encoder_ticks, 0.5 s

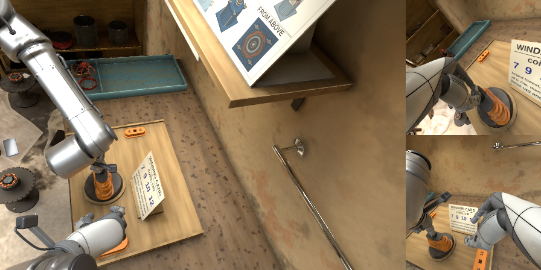R joints 43 50 -20 144 -132 95 -76, 472 -94 1060, 20 62 -75, 95 -31 -1, 19, tips 15 26 134, 16 76 135, 6 47 80, -11 43 71. L joints 107 36 -106 105 -101 87 -39, 547 91 953, 0 0 -100, -62 -78 0, 5, tips 17 -38 133, 16 -69 135, 7 -48 71, -11 -45 63. Torso joints 709. Camera 409 -359 1674, 51 39 -76, 75 -64 18
2535,2619,1823,3691,549,3130,1183,19,15,26,134,16,76,135,6,47,80,-11,43,71,3262,2455,842,3243,901,3035,1608,5,17,-38,133,16,-69,135,7,-48,71,-11,-45,63,709

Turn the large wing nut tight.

2536,2619,1823,3692,549,3131,1184,19,14,26,134,16,76,135,6,47,80,-11,43,71,3264,2464,840,3260,882,3021,1587,5,16,-36,133,17,-68,134,7,-47,75,-11,-44,66,709
